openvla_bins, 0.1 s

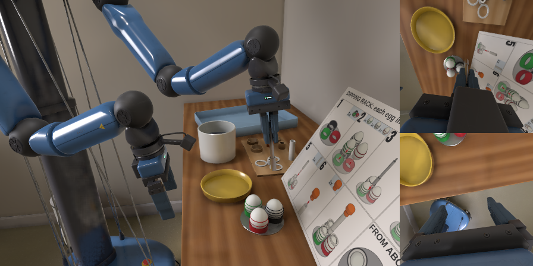R -71 151 601, 26 88 39, 4 40 -92, 94. L 176 10 646, 18 92 35, 98 -14 -14, 9. Base. Camera 463, -7 -92 -39

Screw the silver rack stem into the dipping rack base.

128 128 128 128 128 128 255 122 139 115 128 116 128 18 128 128 128
